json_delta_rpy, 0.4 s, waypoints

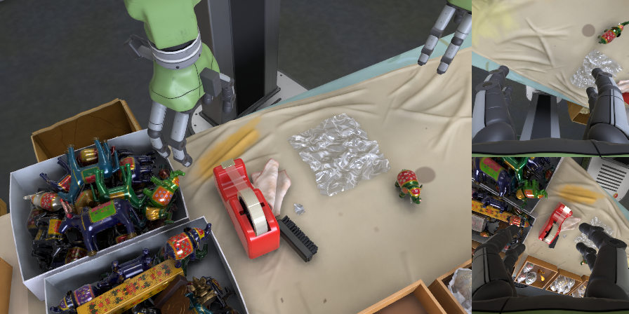R 335 -487 272, -2 5 -100, -25 97 6, 95, tips 18 -57 147, 18 54 147, -18 54 147, -18 -54 147. L 479 6 217, 0 0 -100, 11 -99 0, 126, tips 18 74 147, 18 -74 147, -18 -74 147, -18 74 147. Camera 681 -703 759, -45 37 -82, 69 73 -5

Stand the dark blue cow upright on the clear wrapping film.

{"right": {"position": {"x": -34.2, "y": -78.3, "z": -43.2}, "rotation": {"roll": 2.5, "pitch": -0.1, "yaw": 18.2}, "grip": 0.53, "thumb": {"thumb_x": 0.0, "thumb_y": 11.8, "thumb_z": -0.1}, "index": {"index_x": 0.0, "index_y": -19.1, "index_z": -0.1}, "middle": {"middle_x": 0.0, "middle_y": -19.1, "middle_z": -0.1}, "ring": {"ring_x": 0.0, "ring_y": 19.0, "ring_z": -0.1}}, "left": {"position": {"x": 27.7, "y": 74.0, "z": -0.2}, "rotation": {"roll": 0.0, "pitch": 0.0, "yaw": 9.9}}}
